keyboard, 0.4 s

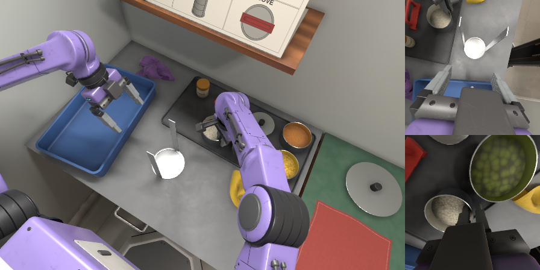R 101 748 360, 0 100 0, 46 0 -89, 17. L -188 575 352, 38 90 -20, -47 0 -88, 94. Base. Camera 798, 4 89 45, 100 -4 0

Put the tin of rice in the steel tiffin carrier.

R> r6 x17
